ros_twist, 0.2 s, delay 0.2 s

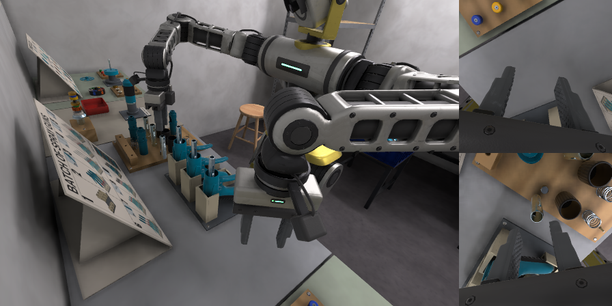R 418 -234 139, 0 0 -100, -69 -73 1, 33. L 468 290 183, 0 0 -100, 76 -65 0, 48. Base. Camera 672 426 497, -54 -63 -56, -80 60 8

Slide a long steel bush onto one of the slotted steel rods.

right_twist: {linear: {x: 0.004, y: -0.001, z: -0.009}, angular: {x: 0.00, y: 0.00, z: 0.00}}
right_gripper: {position: 0.033}
left_twist: {linear: {x: 0.000, y: 0.000, z: 0.000}, angular: {x: 0.00, y: 0.00, z: 0.00}}
left_gripper: {position: 0.048}
cmd_vel: {linear: {x: 0.000, y: 0.000}, angular: {z: 0.00}}
